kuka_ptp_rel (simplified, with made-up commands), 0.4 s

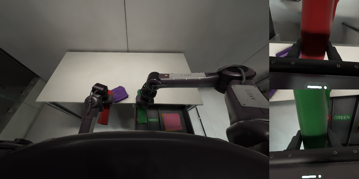R joints 75 30 -105 105 -64 -16 -18, 378 -50 1001, 0 13 -99, 0 -99 -13, 57. L joints -10 3 -5 114 -14 -104 -161, 389 209 999, 0 10 -100, 0 100 10, 57. Torso joints 945. Base. Head 0 58. Camera 124 1 1641, 53 0 -85, 0 -100 0

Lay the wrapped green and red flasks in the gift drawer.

R: PTP_REL {A1 0.00, A2 0.05, A3 0.00, A4 0.05, A5 0.01, A6 -0.02, A7 -0.01}
R: GRIP(52.4)
L: GRIP(51.5)
SET_base({forward -7.7, left -21.3, turn_left 0.05})
